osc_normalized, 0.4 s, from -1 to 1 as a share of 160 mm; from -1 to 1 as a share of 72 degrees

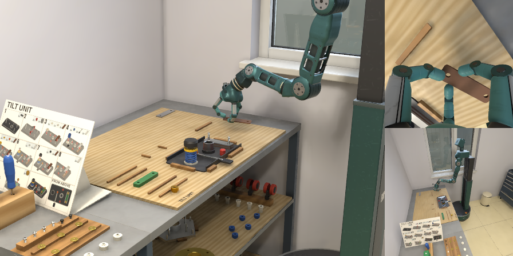R 518 -71 833, 18 -1 -98, -94 -29 -17, 31, tips 0 -17 131, 24 14 136, -24 14 136. Base. Camera -613 2077 1629, 49 -81 -33, -85 -52 0

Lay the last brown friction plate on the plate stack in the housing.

[0.139, 0.111, 0.042, -0.072, -0.012, 0.388, 0.78, 0.000, 0.000, 0.000, 0.000, 0.000, 0.000, 0.000, 0.000, 0.000, 0.000, 0.000, 0.000]
